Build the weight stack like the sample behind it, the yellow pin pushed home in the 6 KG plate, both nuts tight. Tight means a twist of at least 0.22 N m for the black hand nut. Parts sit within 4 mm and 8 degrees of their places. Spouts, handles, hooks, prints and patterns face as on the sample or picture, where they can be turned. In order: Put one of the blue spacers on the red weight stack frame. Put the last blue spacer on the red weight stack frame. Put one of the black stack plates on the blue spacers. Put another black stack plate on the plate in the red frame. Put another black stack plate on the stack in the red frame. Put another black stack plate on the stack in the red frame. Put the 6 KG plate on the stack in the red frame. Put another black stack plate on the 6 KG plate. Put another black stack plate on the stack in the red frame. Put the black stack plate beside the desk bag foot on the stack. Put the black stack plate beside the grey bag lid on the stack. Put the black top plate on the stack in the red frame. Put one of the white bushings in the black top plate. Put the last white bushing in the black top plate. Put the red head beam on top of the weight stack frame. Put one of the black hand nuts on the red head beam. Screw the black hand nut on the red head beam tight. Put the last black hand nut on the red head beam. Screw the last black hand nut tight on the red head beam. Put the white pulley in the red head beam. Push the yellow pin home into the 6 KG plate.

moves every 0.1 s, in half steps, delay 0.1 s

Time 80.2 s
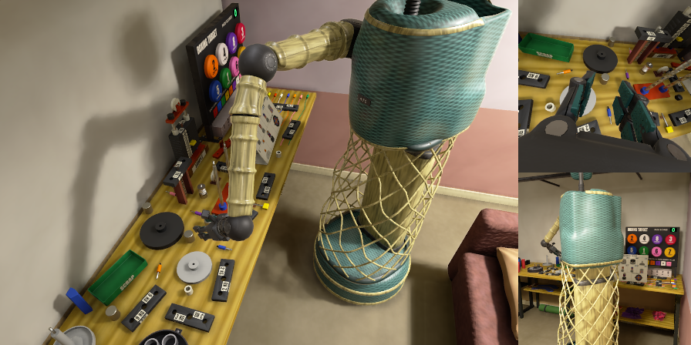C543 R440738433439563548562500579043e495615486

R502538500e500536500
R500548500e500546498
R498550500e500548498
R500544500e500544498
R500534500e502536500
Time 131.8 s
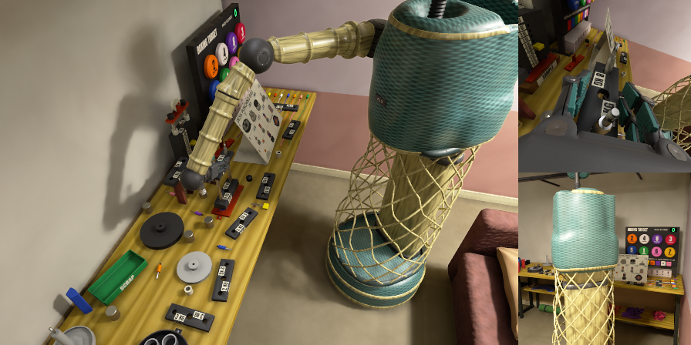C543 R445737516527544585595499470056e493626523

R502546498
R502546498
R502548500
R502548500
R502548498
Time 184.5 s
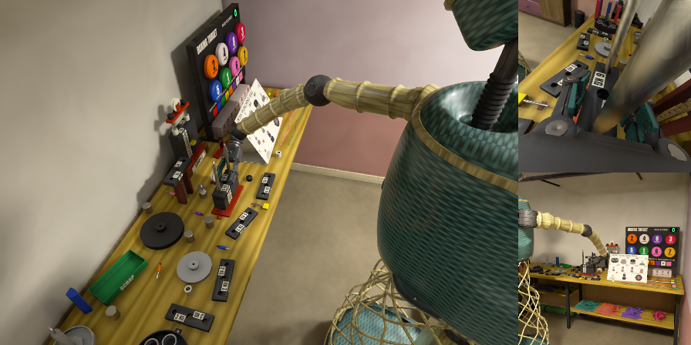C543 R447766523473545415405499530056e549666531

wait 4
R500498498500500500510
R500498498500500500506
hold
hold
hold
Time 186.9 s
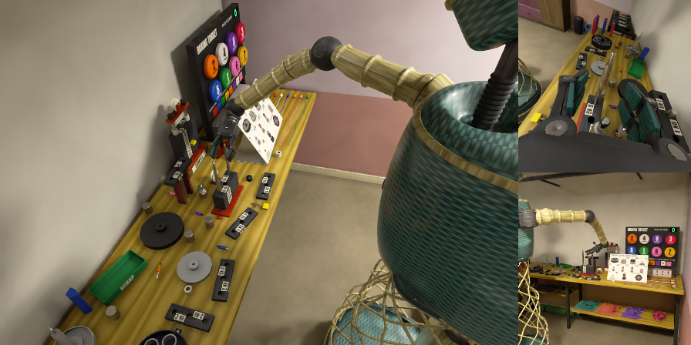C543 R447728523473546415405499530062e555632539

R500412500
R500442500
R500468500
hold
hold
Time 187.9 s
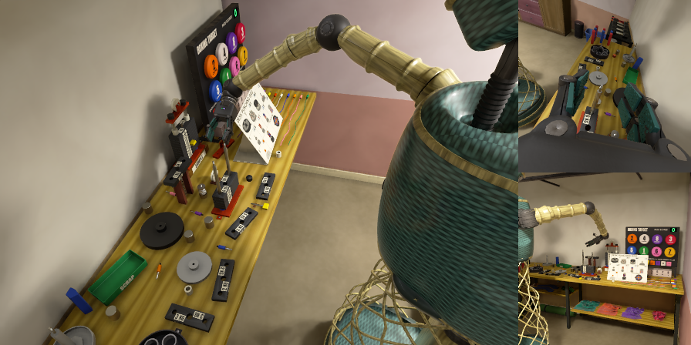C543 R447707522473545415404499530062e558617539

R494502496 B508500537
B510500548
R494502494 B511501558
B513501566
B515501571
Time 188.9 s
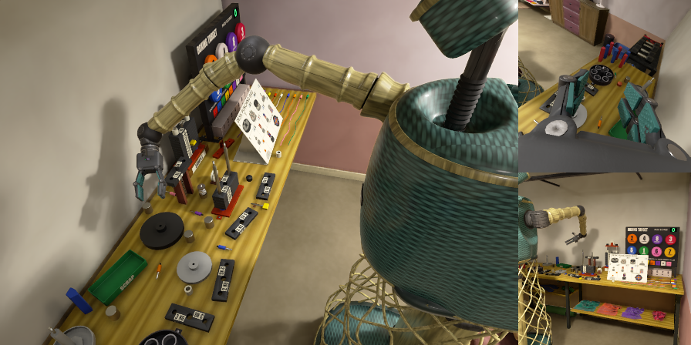C543 R394708442512545412401499486062e488617503

B513501561
B511501553
R502500502 B509501542
B507500530
R504496504500502500500 B504500518
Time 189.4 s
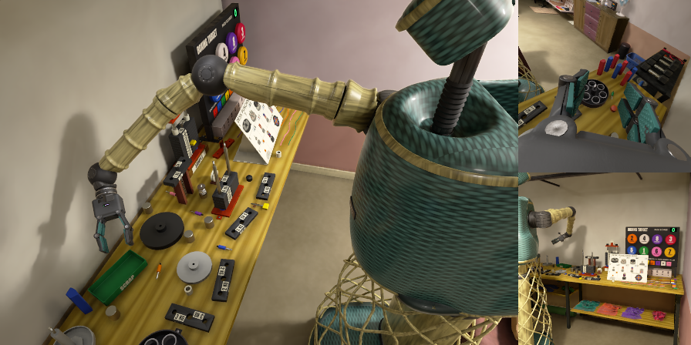C543 R382708395531545416406499465062e460617475

R502496506
R502498506
hold
hold
hold
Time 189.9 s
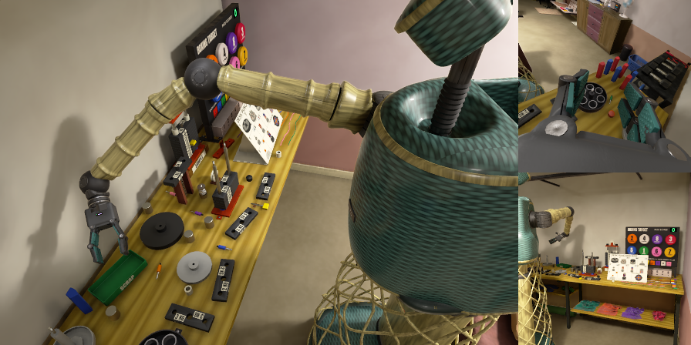C543 R381707389533545417407499463062e457617471

hold
hold
R510506508506492502514
R519516521514480507500
R534528536525464515500
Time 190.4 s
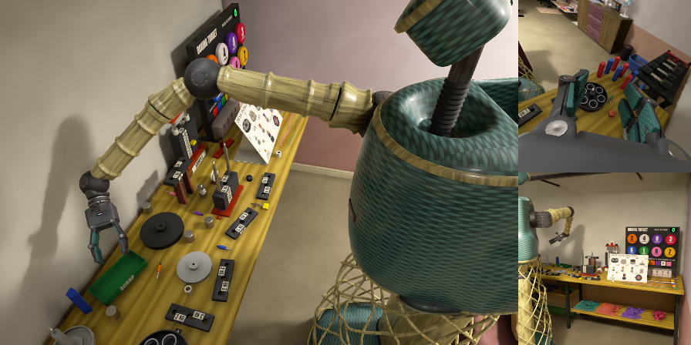C543 R382708390534547419408500461062e457617471

R548538550533452522500
R557546563535444526500
R565554571531440527500
R570560581527436529500
R574566588521436529500
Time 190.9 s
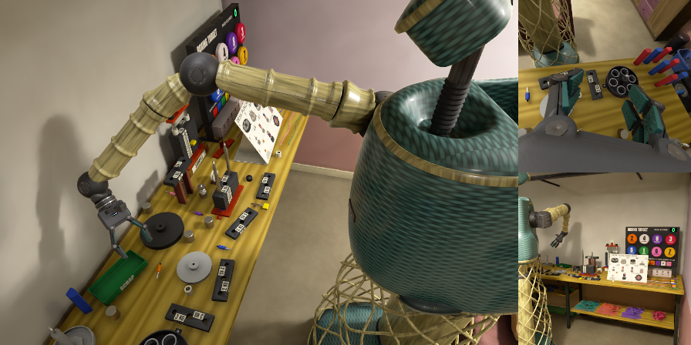C543 R395719404550573453433498426076e458607462

R576568590515440525500
R578568588509444518500
R578568588506446510500
R578568590504446504500e501502518
R578568590502448498500
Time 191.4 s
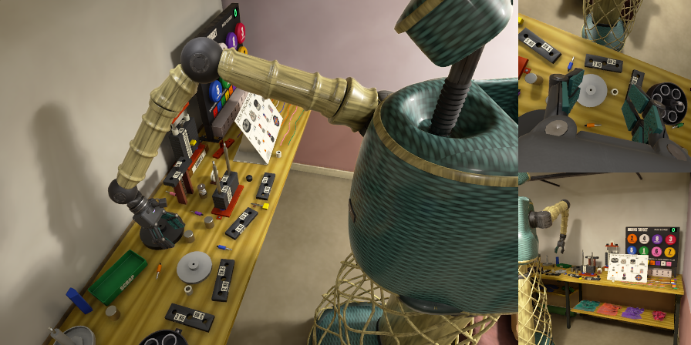C543 R415737427550586489480499402076e460599462

R580568590502450492500
R582566590503448486500
R580562588505446480500
R580560590511444475500
R582560592515442471500
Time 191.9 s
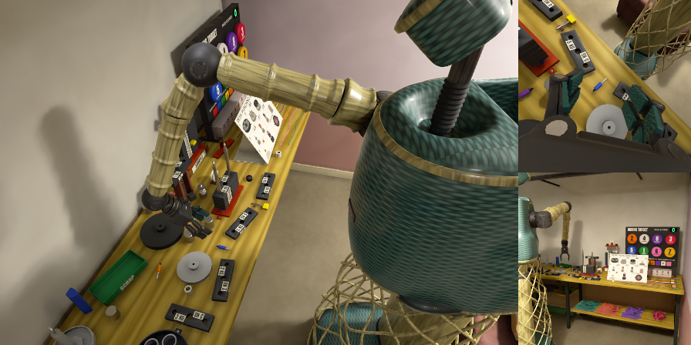C543 R436755450556581516528499404076e459605465

R582560592522440467500e479566437
R578558588526440467500
R570560579527444469500
R559560567527452473500
R538552542521468483500
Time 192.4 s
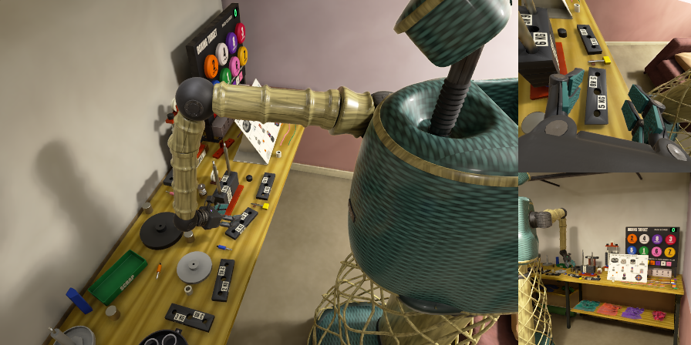C543 R457771474557557559572500431076e454623448

R517540521510482492500
R506522508504492498500
hold
hold
hold
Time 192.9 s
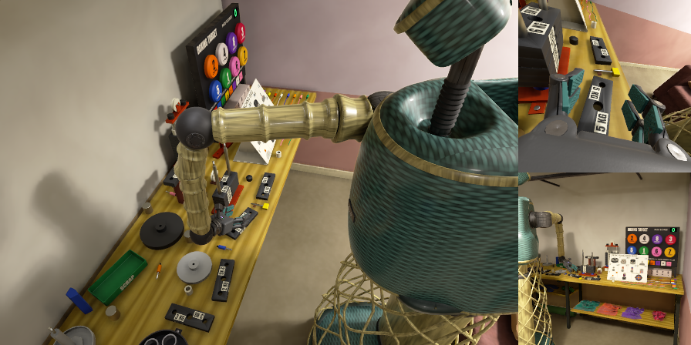C543 R462780480551546573582500443076e453636438

hold
hold
R500502500
hold
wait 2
R500514500
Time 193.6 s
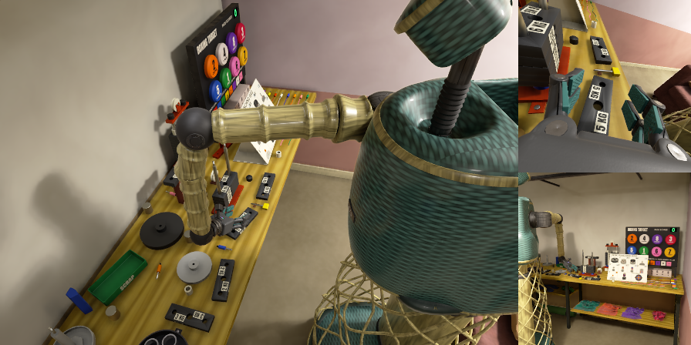C543 R462780480551546573582500443076e452636438

R500528500
R500540500e498542506
R498544498e500544504
R500538500e500540504
R500524500
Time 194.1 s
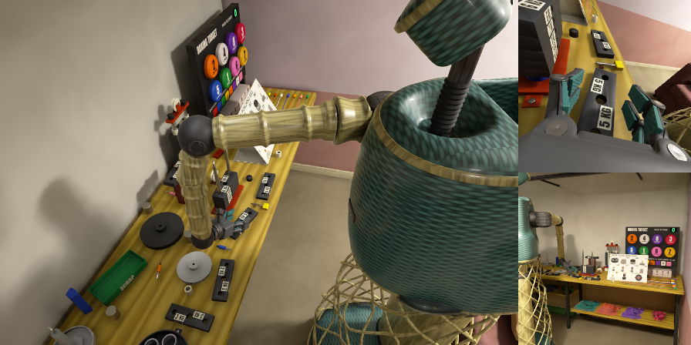C543 R462788480551546573582500443076e452644439

R500510500
hold
R502500500500500500460
R500500500500500500460
R500500500500500500460
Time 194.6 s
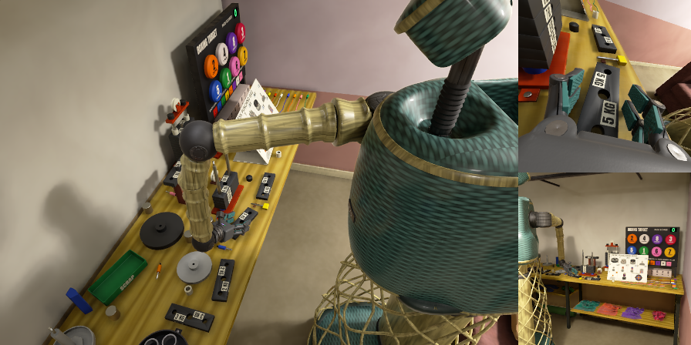C543 R462792480551546573582500443074e452647439

R500500500500500500460
R500500500500500500490
R500500500500500500490
R500500500500500500490
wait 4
R500482500
R500458504
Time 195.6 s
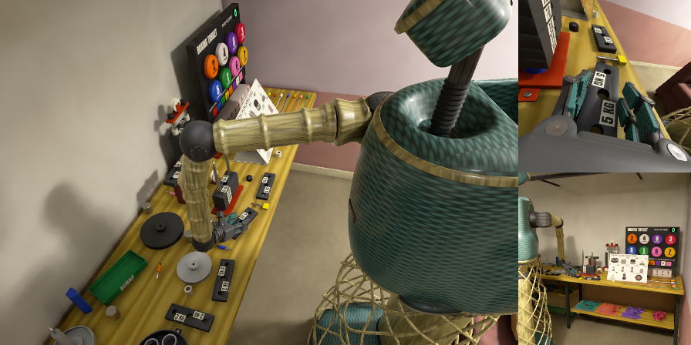C543 R462792480551546573582500443056e452647439

R497418514502496500500
R495384522502494500500e504396500
R495368530502492500500e510380506
R498364540502490498500e518374509
R506366544502490498500e524378505
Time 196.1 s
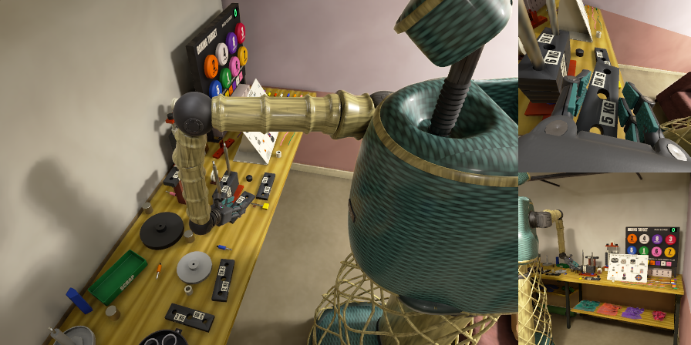C543 R461766486546547575585500448056e453625439

R512366545502490498500e530380501
R516364541502488498500e538378498
R516366539502486500500e546382496
R500370544502486500500e550390502
R476378551502486498500e549400512
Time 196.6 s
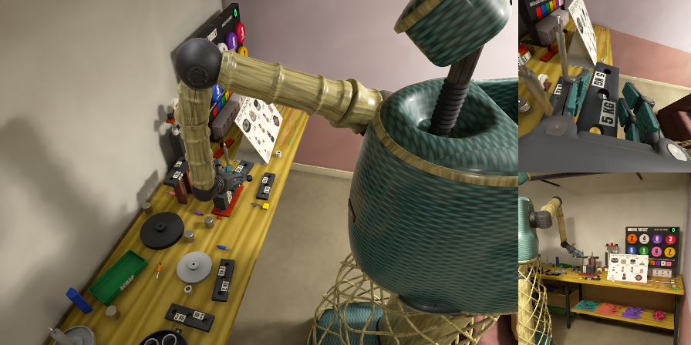C543 R465732498536547580591500459056e463591440

R445394559502488498500e541424522
R425414563502488500500e531448527
R425444555502490500500e513478525
R436474541504492500500e497504518
R459504524504494500500
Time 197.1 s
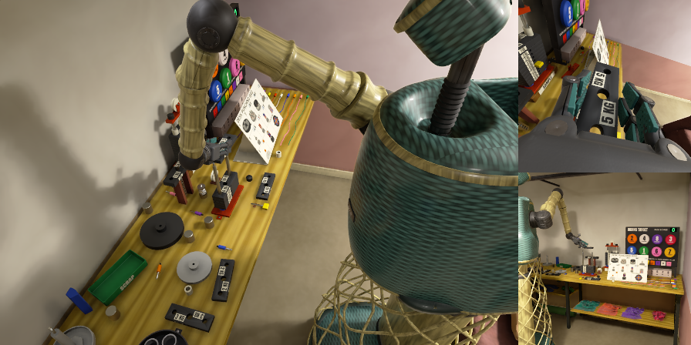C543 R449710514528547584595500468056e473571447

R480520509
R494516500
hold
hold
hold
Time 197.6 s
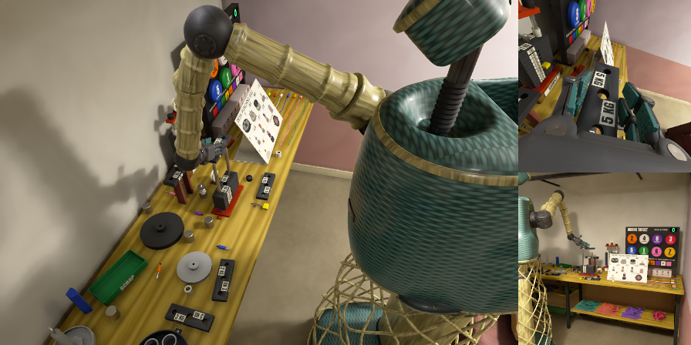C543 R445714517526546585595500470056e470576448

hold
R500496498502500498500
R500500498
R502508496502500498500
R502518496
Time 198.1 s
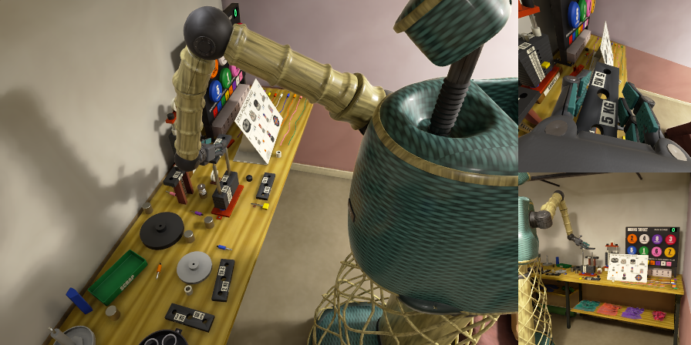C543 R445714517527546585595500470056e470576448

R502526496
R500530498
R500532498
R500532498e484532503
R502536496
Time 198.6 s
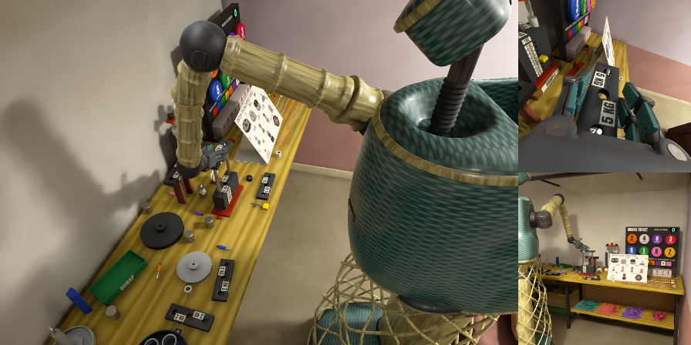C543 R445723516527545585595499470056e466584447

R500542498
R500546498
R500546498
R500548498e482548503
R500548498
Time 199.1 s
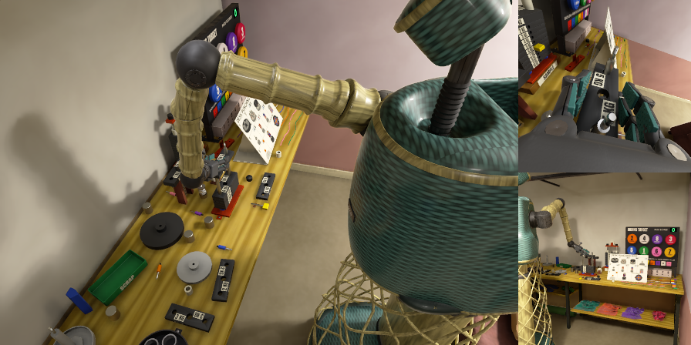C543 R445736516527546585595499470056e461595447

R500548500
R500546498
R500548498
R500548498
R500548498e488550503
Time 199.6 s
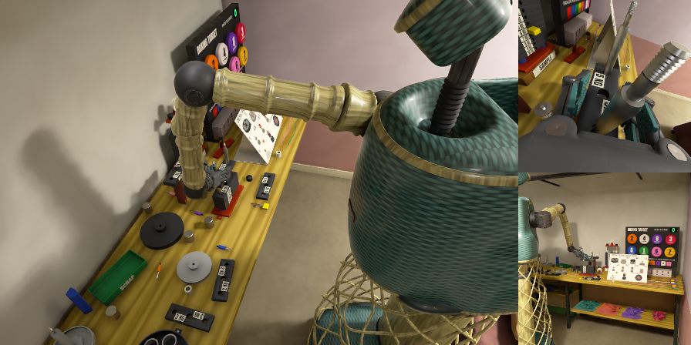C543 R445750516527545585595499470056e457608448

R500544498
R500544500
R500534498
R500524498
R500510498
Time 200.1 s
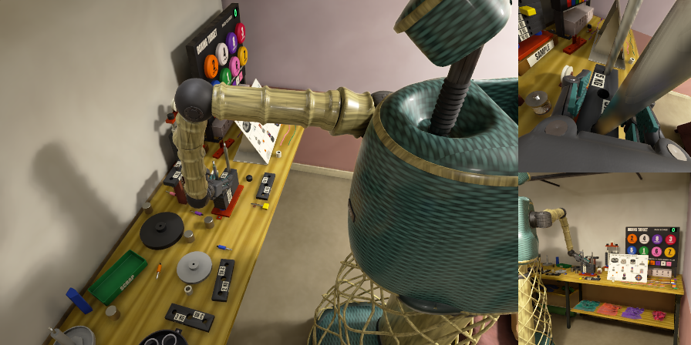C543 R445762516527545585595499470056e454620448

R500504498
hold
hold
hold
R502500500496498500520
hold
